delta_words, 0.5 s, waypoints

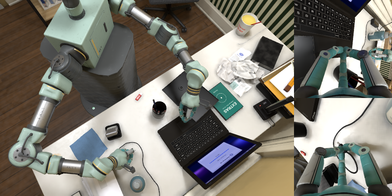R -92 1023 50, 44 85 30, -70 53 -48, 2, tips 0 -5 141, 11 2 144, -11 2 144. L 190 951 214, -14 72 -68, -14 -69 -71, 0, tips 0 8 147, 6 -3 147, -6 -3 147. Base. Camera 1065, 0 95 32, 100 1 0

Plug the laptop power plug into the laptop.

R up 6 tipaway 0 open 2t500506497i475493483m526494483 L right 0 open 1t500496498i495503497m505503497 B500500500
